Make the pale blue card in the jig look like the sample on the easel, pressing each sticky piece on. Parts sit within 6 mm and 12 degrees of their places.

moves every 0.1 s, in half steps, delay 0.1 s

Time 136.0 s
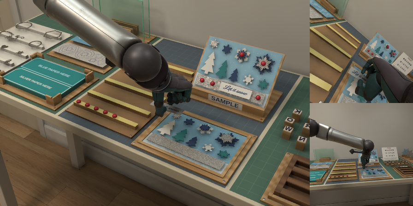C536 R507653445503600504555494584009t518529606i518563608m507543568r490541560l479540554e426574469

R559528363e592534409
R559530382e582532410
R555528403e567530419
R537520438
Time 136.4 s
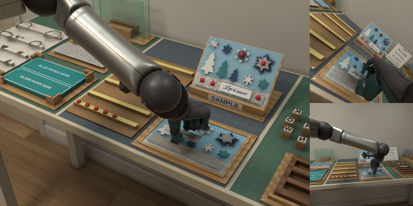C536 R516657425503600504555495584009t518529606i518563608m507543568r490541560l479540554e440579456

R520510466
hold
R501500494
hold
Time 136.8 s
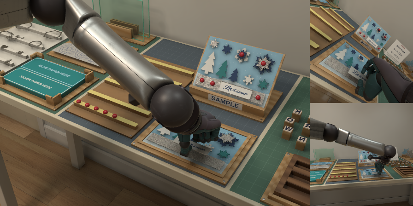C536 R520659420503600504555495584009t518529606i518563608m507543568r490541560l479540554e446582449

hold
R498514498
R498528500
R498536500
R498532500500502500500
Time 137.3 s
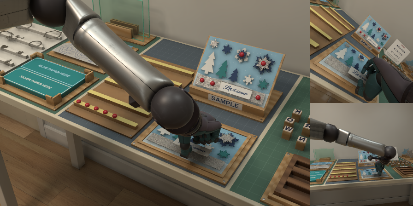C536 R520661419503600504555495584009t518529606i518563608m507543568r490541560l479540554e446583448

hold
Ri501496498
R496504498500500500500t500501500i500499500
Rt500499500i500501500
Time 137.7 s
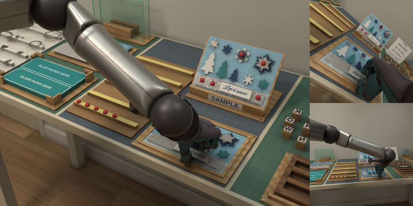C536 R520664419503600504555495583009t518530606i518563608m507543568r490541560l479540554e446584448

Rt500496501i500503500
R498502500t499494501i499505500
Rt499495500
hold
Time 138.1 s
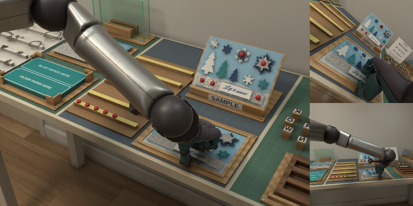C536 R520665419503600504555495583016t517525606i517568608m507543568r490541560l479540554e446584448

Rt500499500i500502500m500500502r500500502l500500501
R496496498m500500504l500500502
R498484500498500502500m500500505
R496474496494500503500r500500502l500500502
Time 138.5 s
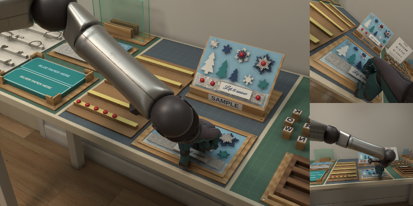C536 R520665419503600504555495583017t517524606i517570608m507543572r490541562l478540556e446584448

R488472483489500507500m500500502
R478482465487500509500r500500502l500500502e495500506
R478494465489500507500m500500501r500500502
R483508474
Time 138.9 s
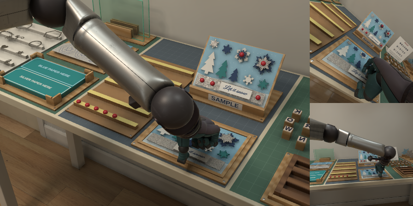C536 R518661417500600499555501583017t517524606i517570608m507543574r490541564l478540558e446583449

R491514487r500499501l500499501
R494518495r500499501
R496514498l501499501
hold
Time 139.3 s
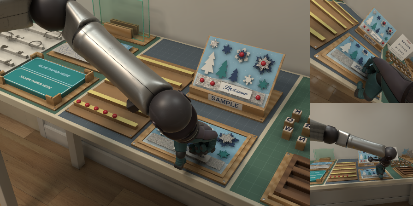C536 R517663415498600497555503583017t517524606i517569607m507543574r490540566l478539559e446584448

hold
hold
R496490498
R494474499t500505500i500496501
R481454512500500500500i500496501e488478523
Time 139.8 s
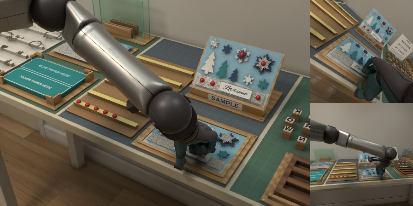C536 R517663414498600497555503583016t517525606i517569608m507543574r490540566l479539560e446584449

R465440530502500498500i500495500e471470543
R438438554504500498500e451464565
R416444573504500496500t500499500i500499500e429464583
R398456588506500497500t500500499i500498499m500500499r500500499l500500499e412464591
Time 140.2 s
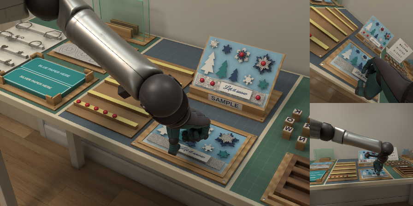C536 R510654421499600499555501583010t517529606i518564608m507543574r490540566l479539560e440579457

R389468597t500501500i500499500m499500500r499500500l500500499e398464594
R387480599506500497500t500501500i500498500e390466589
R385490600i500501501m500500501r500500501l500500501e383470582
R385500600506498497500i500501500e378480573
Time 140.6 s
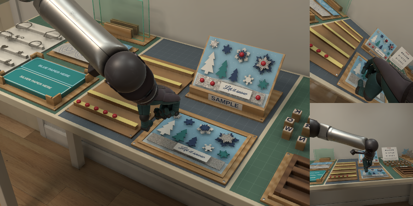C536 R494651436501600502555498583008t517529606i518563608m506543574r490540566l479539559e424574471

R387510597506498497500
R398518588
R416522572504500498500
R443518548
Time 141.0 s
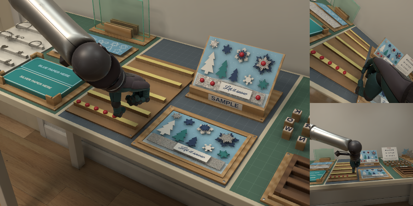C536 R478652450503600504555495584009t517529606i518564608m506543574r490540566l479539560e406571480

R465512526
hold
hold
hold
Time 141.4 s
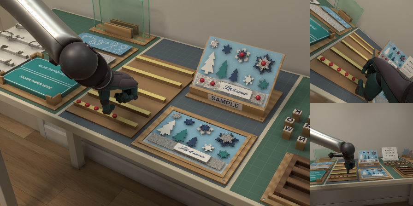C536 R474654454503600505555494583009t517529606i518564608m506543574r490540566l479539560e402571481

hold
R496524502
R492546503e496534500
R490556503e496538500
R492548501
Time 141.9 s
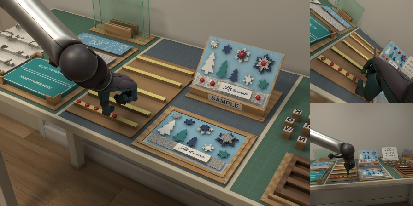C536 R474658454503600505555494583009t517529606i518564608m506543574r490540566l479539560e401574481

R496530500
hold
hold
Rt500504500i500495500
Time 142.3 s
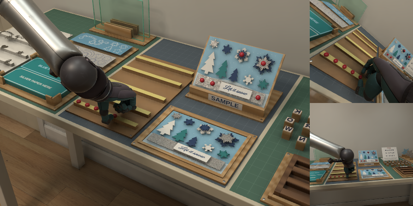C536 R473663455503600505555494583009t517529606i518564608m506543574r490540566l479539560e402576481

hold
Rt501504500i501495500
Ri501495500
Rt500502500i500495500
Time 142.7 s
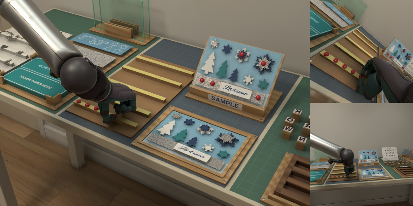C536 R473663454503600505555494583002t518533606i518559608m506543574r490540566l479539560e402576481

Rt500499500i500495500
Ri500499499r500500499l500500499
Rt501502498i501497497m500500498r500501498l500500498
Rm500500497r500500497l501500497
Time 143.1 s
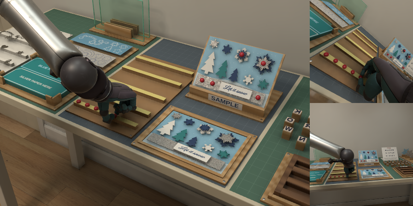C536 R473663455503600505555494583001t518533606i518557608m506543574r490540566l479539559e402576481

R498494498t500504498i501496498m500500497r500500497
R500488500i501495498m500500497r500500497l501500497
R500476500t500505498i501494497m500500497r500500497
R502466496i501493497m500500497r500500497l500500498
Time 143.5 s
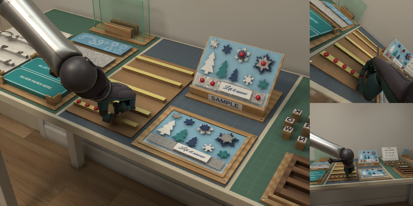C536 R473662454503600505555494583001t518534606i519557608m506543570r490540562l479539556e401576481

R518456484t500506498m500500497r500500497l500500498
R538454468
R566460445t500506497m500500497r500501498l500501498
R590472427m500500497r500501498e599514458
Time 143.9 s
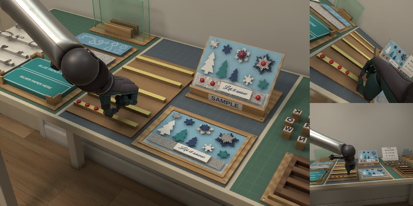C536 R477655451503600505555494583001t517534607i519556608m506543566r491540559l479539553e406572480

R606490415t501505497i501495497
R608510411m500501498r499501499l500501499
R595526420
R575534436t501506497i501494497m500501499r499501499l500501499
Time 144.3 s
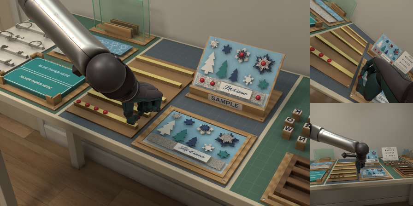C536 R493655439503600505555494583001t518534607i519556608m506544563r490541557l478541552e423576471

R549530457t501507497i501493497r500501499
R525518476t501507496r500501499
Rt500505497i500495497r500501499
Rt500503498i500496498m500500501r500501501l500500501
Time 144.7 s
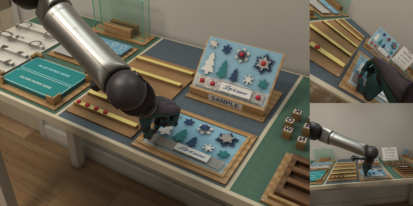C536 R499659434503600505555494583001t518534607i519556609m506545563r490542556l478541551e430579466

Rm500500502r500500502
Rm500500503l501499502
R498500498r500499502
R500514498e500514498
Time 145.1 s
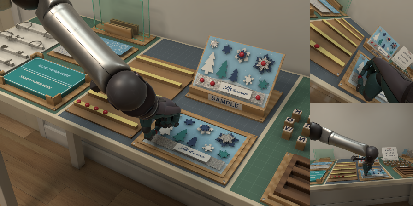C536 R499659433503600505555494583001t518534607i518556609m506544566r490542558l479541553e430579466

R502528498e503524494
R502532498
R500526500502500498500
hold
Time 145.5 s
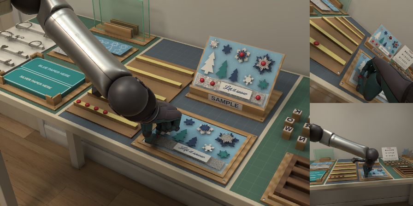C536 R500663433503600505555494583001t518534607i518556609m506544566r490542559l479540553e430582465

R498508500i500497498m500500501
Rt500501500i500499500m500500501
Rt500499500i500501500m500500499
Rt500496500i500503500m500500499
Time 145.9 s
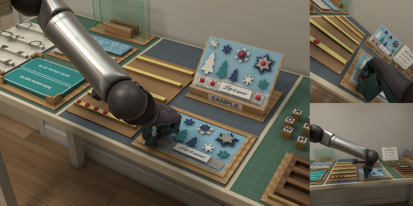C536 R500664433504600506555493583001t518534607i518556609m507544566r490542559l479540553e430583465

Rt500494500i499506500
Rt500494501i499508500m500499504r500499503l500499502
Rt500496501i499507500m500500506r500498503l500498503
Ri500503499m500500506r500498503l501498503
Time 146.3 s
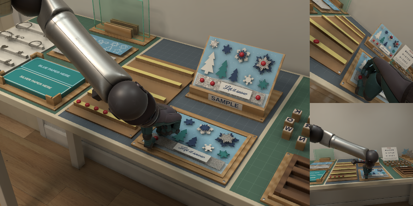C536 R500664434504600506555493583010t518528606i518563608m507544568r490541561l479540555e430583465

R498496498498500500500i500499499m500500504r500499503l501499502
R498486498496500502500m500500503l501500502
R496474496491500505500r500500502
R490472485489500507500t500502500l500500501
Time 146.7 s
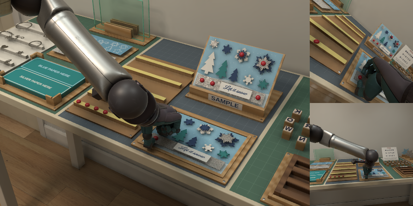C536 R500664433503600504555495584011t518527607i518564607m507544574r490539564l479538558e430583465

R479480474487500511500t500504499r500501501l500500501
R479494474489500507500r500501501
R484506480t500502500l500501501
R493514491
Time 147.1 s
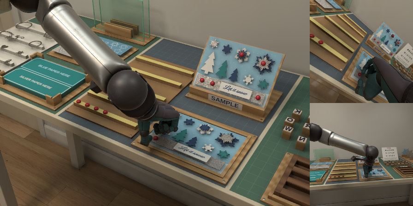C536 R497661430499600498555502584008t518530606i518564607m507544574r490540565l479538559e429581466

R496518496
R498514498e498516498
hold
Ri500500501
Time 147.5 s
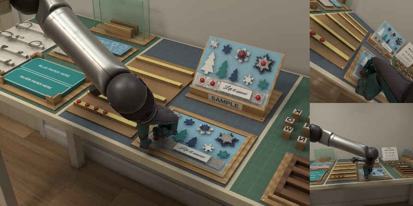C536 R497663430499600498555502584007t518531607i518563606m507544574r490540566l479539559e429583466

hold
Ri500500502
hold
R496502498
R496490498i499500503
R494474499t500499500i499502503
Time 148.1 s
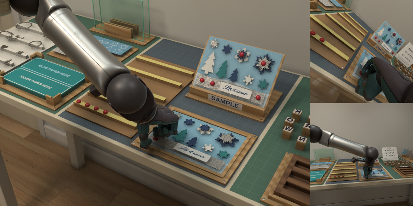C536 R497663430499600498555502584007t518531607i518563607m507544574r490540566l479539559e429583466

R485456508
R471442523502500498500i500501500
R449440545504500498500i500500499e447460541
R429444563506500497500e422456554
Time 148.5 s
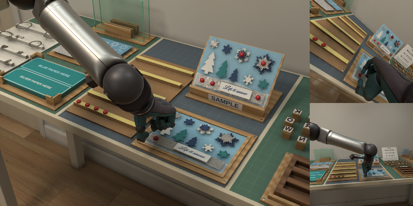C536 R495657432499600498555502584009t518530607i517564609m507544574r490540566l479539559e427580468

R413458579506500497500i500500499e401460560
R404472586507500495500e387466558
R402488590509500495500e382472554
R402502588e381478546
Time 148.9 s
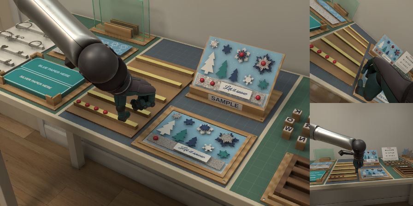C536 R481651445502600502555498584009t518530607i518564608m507544574r490540566l479539559e410572478

R413514579506500497500
R429520565
R451518543504500498500
R471514523
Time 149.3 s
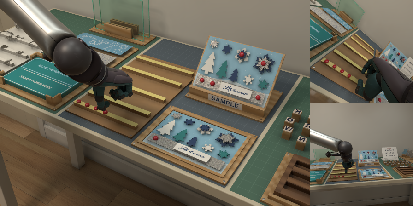C536 R469653456503600504555494583009t518530607i518564608m507544574r490540566l479539559e395570483

hold
hold
hold
hold
R494524501
